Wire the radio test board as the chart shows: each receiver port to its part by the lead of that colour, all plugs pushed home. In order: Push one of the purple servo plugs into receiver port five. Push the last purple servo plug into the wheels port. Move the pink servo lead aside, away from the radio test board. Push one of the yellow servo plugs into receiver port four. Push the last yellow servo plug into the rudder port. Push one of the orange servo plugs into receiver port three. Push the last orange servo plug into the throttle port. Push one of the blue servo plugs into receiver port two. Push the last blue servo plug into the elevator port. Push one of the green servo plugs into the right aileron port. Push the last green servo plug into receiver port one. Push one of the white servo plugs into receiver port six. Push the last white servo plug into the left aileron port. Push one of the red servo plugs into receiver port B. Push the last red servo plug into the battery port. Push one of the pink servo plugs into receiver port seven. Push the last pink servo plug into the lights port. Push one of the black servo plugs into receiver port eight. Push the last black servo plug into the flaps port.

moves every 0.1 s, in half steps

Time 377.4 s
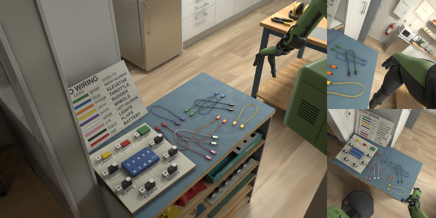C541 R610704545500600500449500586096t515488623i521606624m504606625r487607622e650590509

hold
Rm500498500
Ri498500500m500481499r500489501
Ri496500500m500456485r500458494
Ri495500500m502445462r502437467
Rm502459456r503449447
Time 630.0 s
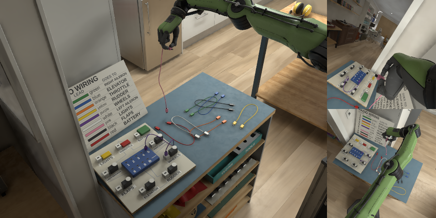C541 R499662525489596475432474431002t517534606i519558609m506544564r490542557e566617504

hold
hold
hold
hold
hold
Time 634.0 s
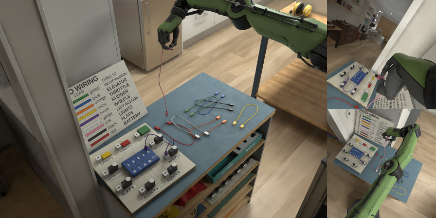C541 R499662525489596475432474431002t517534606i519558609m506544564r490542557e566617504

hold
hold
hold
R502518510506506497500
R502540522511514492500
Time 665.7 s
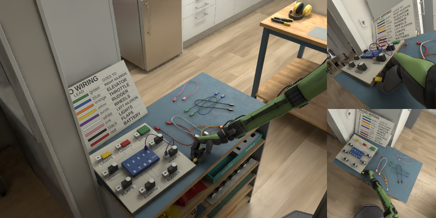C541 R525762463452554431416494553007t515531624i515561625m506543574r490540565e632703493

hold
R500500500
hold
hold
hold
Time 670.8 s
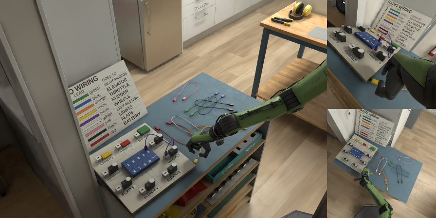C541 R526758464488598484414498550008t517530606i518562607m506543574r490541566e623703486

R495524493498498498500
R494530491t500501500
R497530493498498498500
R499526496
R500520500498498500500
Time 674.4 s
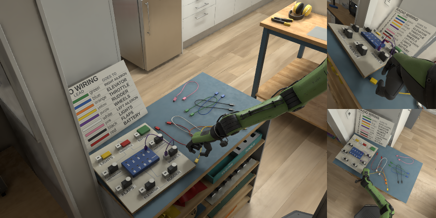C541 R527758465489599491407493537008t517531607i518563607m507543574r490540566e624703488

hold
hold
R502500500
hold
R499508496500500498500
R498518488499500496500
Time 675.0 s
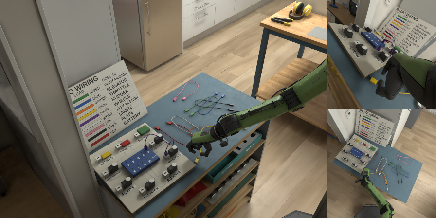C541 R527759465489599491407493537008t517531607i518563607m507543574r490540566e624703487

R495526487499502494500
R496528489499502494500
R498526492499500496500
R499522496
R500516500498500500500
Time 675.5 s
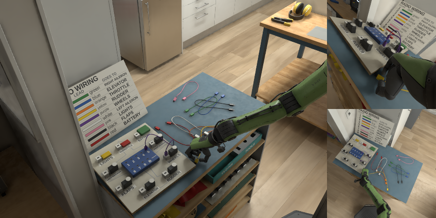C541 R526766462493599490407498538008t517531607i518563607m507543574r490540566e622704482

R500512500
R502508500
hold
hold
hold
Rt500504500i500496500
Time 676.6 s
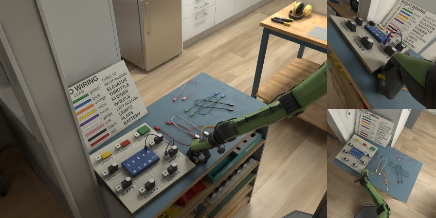C541 R527767462493599489407498538003t517534606i518559608m507543574r490540566e622705482

hold
Rt501504499i501497499m500500497r500500497
R500498500i500497499m500500497r500500497
R500492500i500496499m500500497r500500497
R500484500t500503499m500500497r500500497
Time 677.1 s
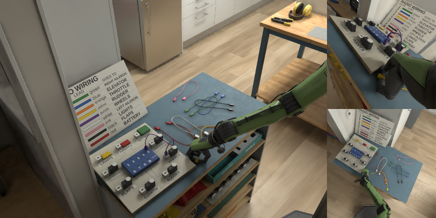C541 R526766462493599489407498538002t518534606i518559608m507543569r490540561e622704482

R500476498m500500497r500500497
R500470498502500502500
R500464500502502502500t500504499m500500497r500501498
R502466500
R502480498
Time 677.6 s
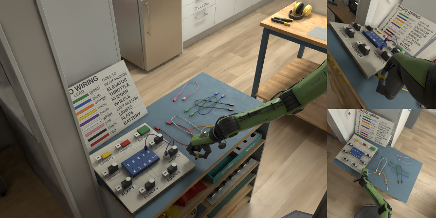C541 R527759462492599491408496539002t517535606i518559608m507543565r490541558e622704485

Ri501496498m500501499r500501499
hold
hold
hold
R484484479500500498500
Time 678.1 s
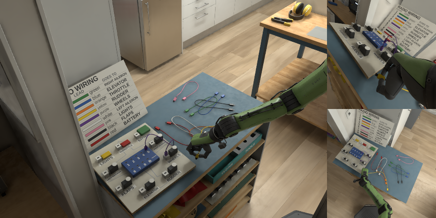C541 R527758462492599491408496539002t517535606i519559608m507544564r490542557e622704485

R465468458497500496500
R449462435495500495500
R442468424493498495500
R439476416489496498500
R447486425487498498500
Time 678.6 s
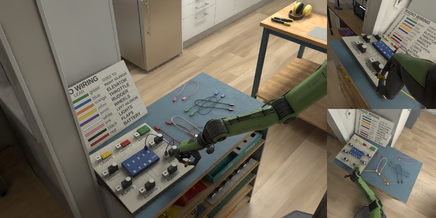C541 R513751444496599484407502537002t517535606i519559608m507544564r490542557e610702470

R479506476495506493500
R513522534504512489500
R536528570508514490500
R539522574509514494500
R532518561507510497500
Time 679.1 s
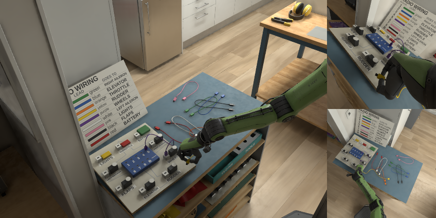C541 R517755452501599486411507546002t517535606i519559608m507544564r490542557e609701471

R523514544506508499500
R513506524
R506500509502502500500
R502500502
hold
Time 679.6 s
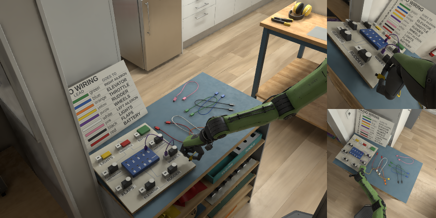C541 R520757458501599489413507549002t517535606i519559608m507544564r490542557e612702475

hold
hold
R500510500
R500518500498498502500
R500522500
R500520500
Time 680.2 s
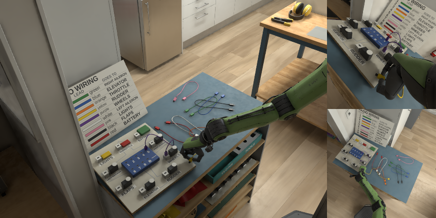C541 R520760458501599488413506548002t517535606i519559608m507544564r490542557e612702475

R500516500500498500500
R500512500
hold
R500502500
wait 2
Rt500502499i500498499
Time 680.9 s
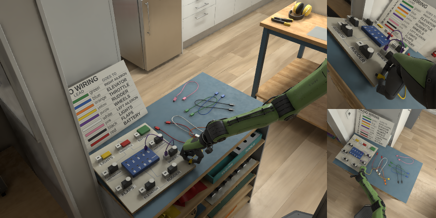C541 R520763458501599488412506547002t517535606i519559608m507544564r490542557e612702474

Rt501500500i500499500
Rt500498500i500502500
Rt500497500i500503500
Rt500496500i500504500
Rt500496500i500504500
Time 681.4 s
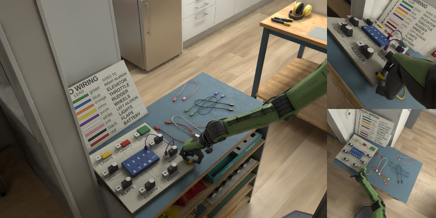C541 R520763458501599488412506547007t518532606i518562608m507544564r490542557e612702474

Rt500498500m500499504r500499503
Rt500499500i499502499m500500506r500499505
R500496500m500500506r500499505
R500490500i499500500m500500506r500499506
R500482502
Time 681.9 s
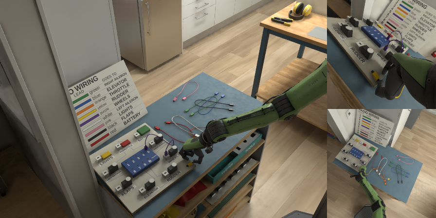C541 R520762458501599488412506547010t518529606i518565607m507544571r490541563e612702475

R503474504502502502500m500500503
R506466509502502502500r500500501
R509460513505502503500r500500501
R507466513
R505482507
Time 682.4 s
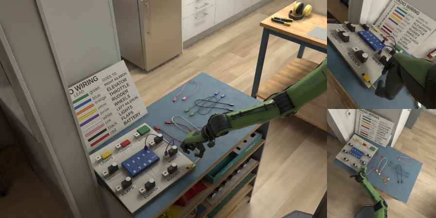C541 R521754461499600491413503549010t518529606i517565608m507544574r490540566e614702479

hold
R500500498
hold
R500500498500500500500
hold
Rt500497505i499504506
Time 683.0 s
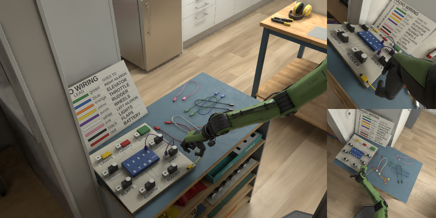C541 R521753461499600491413503549010t518529606i517565608m507544574r490540566e614702479

Rt500486514i497516515
Rt501472518i497531516
Rt499469512i499534508
Rt499474504
Rt497486499i501510498
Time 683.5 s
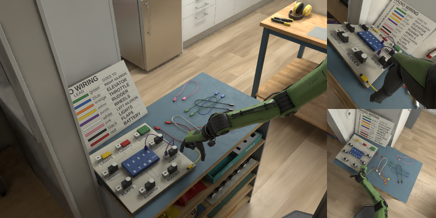C541 R521753461499600491413503549063t517495625i515603624m507544574r490540566e614702479

Rt498492498
hold
hold
hold
hold
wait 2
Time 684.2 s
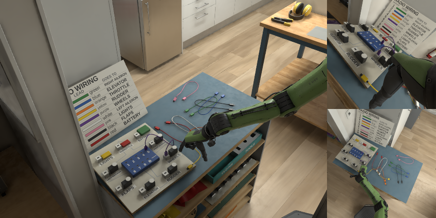C541 R521753461499600491413503549072t515488623i515606623m507544574r490540566e614702479

R502472500499502506500t500511502i500488502
R506444497494504513500t500518502i500481502
R509430496490508522500
R512432498485510527500t500512500i500487500
R512434498481510528500t500511500i500488500
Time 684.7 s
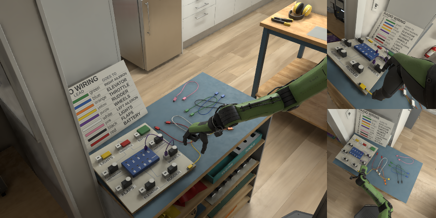C541 R522739460481597484416493554042t515507625i515584625m507544574r490540566e618701487

R510438498479508529500t500513500i500488500
R507442497477508527500t500511500i500488500
R507442497476506525500t500509500i500488500
R509438496474506525500t500509500i500489500
R510436498472504524500t500510500i500495500
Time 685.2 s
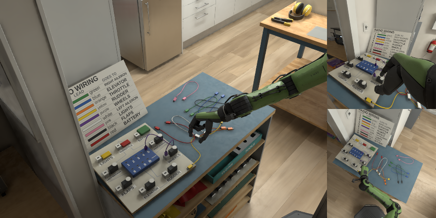C541 R524722459458584467422486561017t515523625i515566626m507544574r490540566e624696500

R508434498472504524500t500501499i500498499
R508430498472502522500t500505498i501492498m500500499r500500499
R507428497473500519500t500501500i500499500m500500501r499500500
R507428497476500515500t500506500i500497500m499500500r500500499
R506438497484500511500t500507499i500497499m500500497r500500497
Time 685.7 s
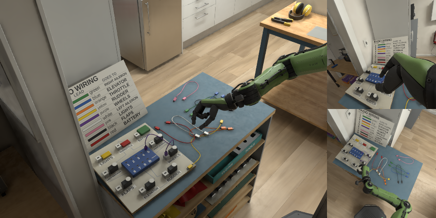C541 R525705458446568451425487565010t515528624i515562625m507544574r490540566e624683516

R503452495491498508500t500502500i500501500m500500501r500500501
R502474498497498505500t500501500i500499500m500500501r500500501
Rt500504499i500497499m500500499r500500499
Rt500501500i500501500m500500501r500500501
Rt500498501i500504501r500500501
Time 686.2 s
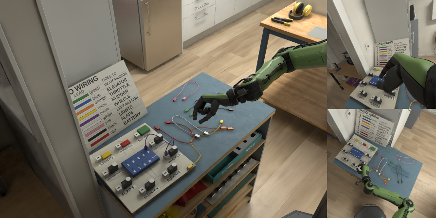C541 R525699458443564448425487565004t515533623i516560624m507544573r490540565e623677520

hold
R500504498i499502501
R500514498e500516500
R502526500e500526502
R502536500e498536502
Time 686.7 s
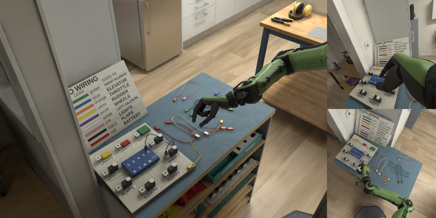C541 R525702458443564448425487565009t515530625i515563625m507544575r490540566e623680520

R500544500e500544500
R500554500e504552497
R500558500e504554497
R502556500e504552497
R502552500e502550498
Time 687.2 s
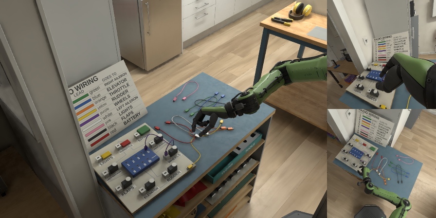C541 R525716458444564448425487565009t515530625i515563625m507544575r490540566e623693519

R502548500e502548500
R500548500e500548500
R500546500e500546500
R500546500e500546500
R502550500e502548500
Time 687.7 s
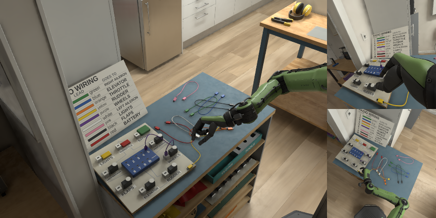C541 R525728458444564448425487565009t515530625i515563625m507544575r490540566e623705519

R502550500e502550500
R502548500e500548500
R500546500e500548500
R500548500e500548500
R502548498e500548500
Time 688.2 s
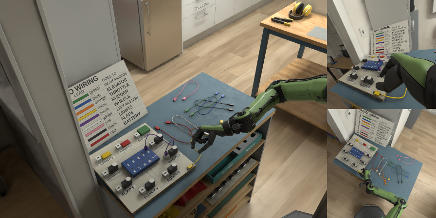C541 R525741458444564448425487565009t515530625i515563625m507544575r490540566e623718519

R502550500e502548500
R502550500e502548500
R500546500e500546500
R500540500e498542502
R500530500e497534505
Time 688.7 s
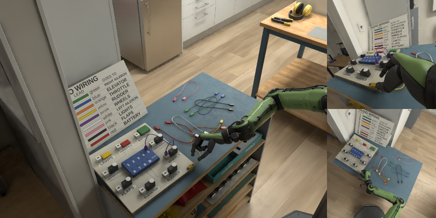C541 R525752458444564448425487565009t515530625i515563625m507544575r490540566e623730520

R502520500e498522502
hold
hold
hold
R490504490
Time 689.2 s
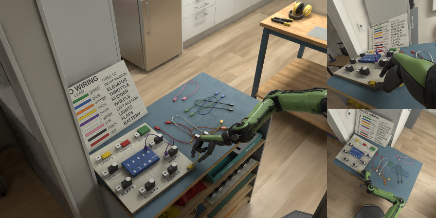C541 R526754458443564448425487565009t515530625i515563625m507544575r490540566e623732520

R480508479
R477512476
R482514479
R487516486
R493518493500500498500
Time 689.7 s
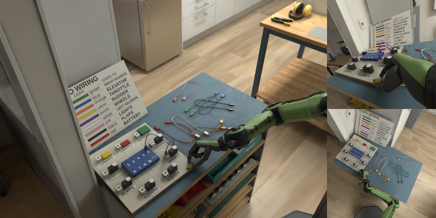C541 R521758453444564448425487565009t515530625i515563625m507544575r490540566e622744510

R495516497
R495512497
R498506498
R500504500500500500500
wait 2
Rt500506500i501495500
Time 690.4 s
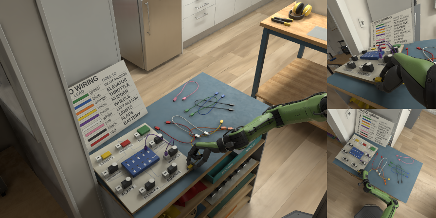C541 R520759452444564447425488565009t515530625i515563625m507544575r490540566e623746508

hold
Rt500506500i501494500
Rt500501500i500493500
Rt500503499i500496499
Rt501508497i501492497m500500498r500500499
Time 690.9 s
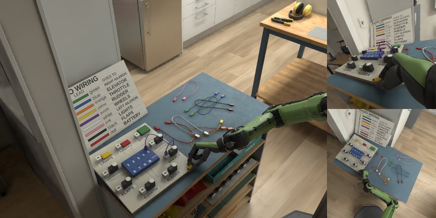C541 R520759452444564447425488565003t515534625i516560627m507544575r490540566e623745508

R500502498t501512496i502489495m500500497r500500497
R500496498i502488495m500500497
R502486498500500502500m500500497r500500497
R502478500t501508498i501492498m500500497r500500497
R502472500500502502500t501505499i500495499m500500497
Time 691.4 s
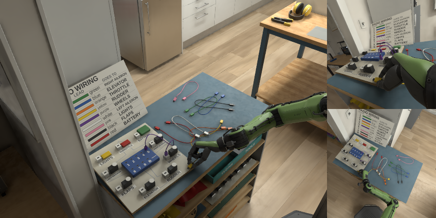C541 R520757452443564448425487565001t515535624i516559625m507544570r490540562e622745508

R500468500501502504500m500500497r500501497
R500472498501502504500m500500497
R500484500r500501499
R500496500
hold
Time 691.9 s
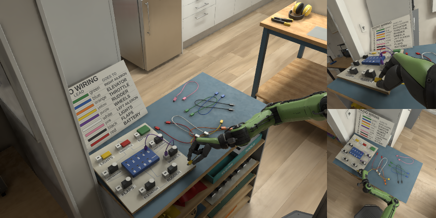C541 R520752452441563449426485566002t515535625i516559626m507544567r490541559e620743509

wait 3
R502500498
hold
hold
R500500500
hold
R502496500t501508498i501493498m500500501
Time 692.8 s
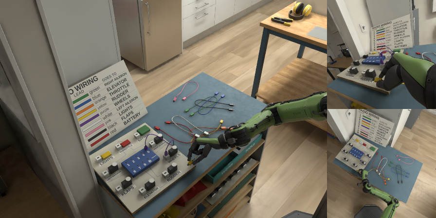C541 R520752452442563449426485566002t515535625i516559626m507544567r490541559e620743509

R505480495500502502500t501509497i501492497m500500499r500501499
R510456490500504502500t501510497i501491497m500500498r500501498
R513432483500508502500
R515416475500512502500m500501498
R516408466499506506500r500500499
